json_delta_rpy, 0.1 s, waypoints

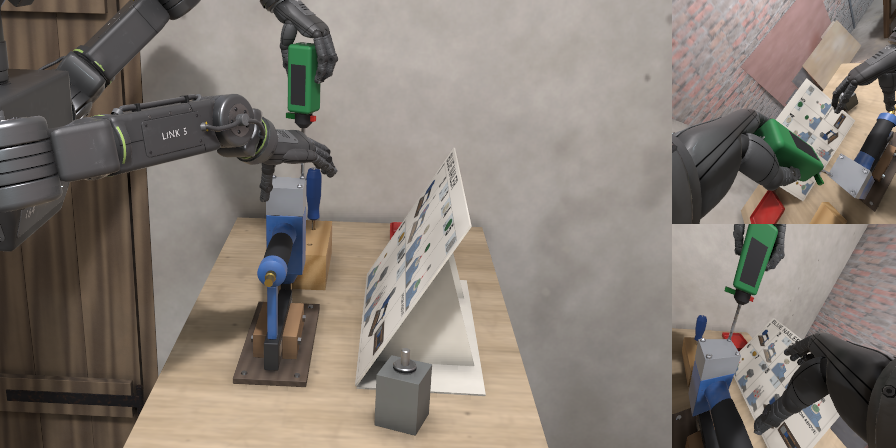R 522 -50 1093, 7 47 -88, 77 54 34, 81, tips 13 -10 103, 18 89 104, 3 90 105, -11 90 102, -24 88 86. L 520 111 1221, -3 -3 -100, -94 34 1, 36, tips 11 -17 104, 17 -65 105, 3 -66 105, -11 -59 103, -23 -60 92. Base. Camera 661 -1251 1463, -6 94 -34, 100 7 2

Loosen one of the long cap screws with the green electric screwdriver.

{"right": {"position": {"x": 0.9, "y": -0.2, "z": -0.2}, "rotation": {"roll": -0.1, "pitch": 0.1, "yaw": 0.0}, "thumb": {"thumb_x": 0.0, "thumb_y": 0.1, "thumb_z": 0.0}}, "left": {"position": {"x": 0.0, "y": 0.1, "z": -7.1}, "rotation": {"roll": 0.4, "pitch": -0.1, "yaw": 0.2}, "grip": 0.27, "thumb": {"thumb_x": 5.4, "thumb_y": -37.8, "thumb_z": -15.8}, "index": {"index_x": -0.2, "index_y": 24.8, "index_z": -6.9}, "middle": {"middle_x": 0.5, "middle_y": 16.3, "middle_z": -4.6}, "ring": {"ring_x": 0.0, "ring_y": 1.9, "ring_z": -0.8}, "little": {"little_x": 0.1, "little_y": 0.1, "little_z": 0.0}}, "base": {"forward": -0.1, "left": 0.0, "turn_left": 0.0}}
